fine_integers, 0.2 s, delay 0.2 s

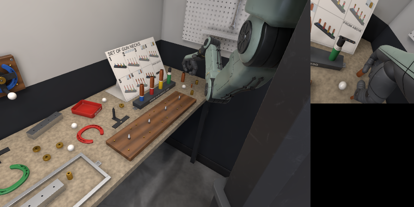R 797 -74 106, 4 2 -100, 94 35 5, 12, tips 22 34 129, 23 78 130, 8 52 89, -13 48 80. Base. Camera -289 299 644, 81 -13 -57, -12 -99 5
79687,-7421,10588,17781,25603,611,1184,2184,3424,12861,2346,7823,13007,833,5213,8940,-1301,4820,7976,0,0,0

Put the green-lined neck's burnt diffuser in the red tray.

80734,-537,16031,16721,26546,299,1169,2184,3438,12801,2342,7815,13011,831,5204,8941,-1298,4825,7912,-26,0,-2
